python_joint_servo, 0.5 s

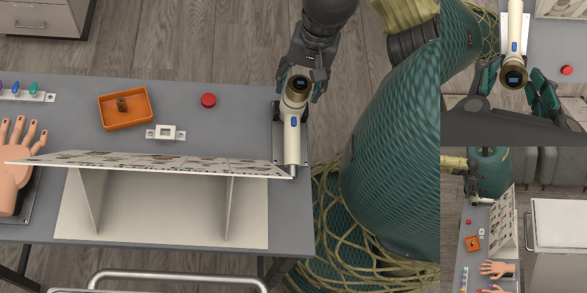R joints 136 40 88 137 134 83 15, 356 -44 128, 0 1 -100, 98 -18 0, 60. Torso joints 395. Camera 489 485 844, 2 -46 -89, -99 -11 4
arm.servo_j([2.373, 0.696, 1.540, 2.396, 2.342, 1.455, 0.262])
arm.gripper.move(0.060)
torso.move(0.395)

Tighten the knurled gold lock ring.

arm.servo_j([2.196, 0.687, 1.719, 2.397, 2.295, 1.562, -0.628])
